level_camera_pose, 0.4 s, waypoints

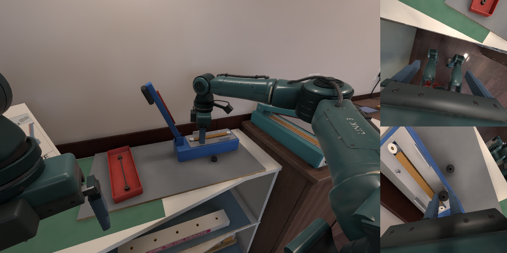R 46 355 519, -1 100 0, -3 0 -100, 23. L -183 249 113, 0 100 0, 87 0 49, 110. Base. Camera 451, 0 51 86, 100 0 0
R511589380499600500497500400023 L454562278500600500587500549110 B500500500

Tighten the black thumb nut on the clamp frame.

R511589380499600501487500401038
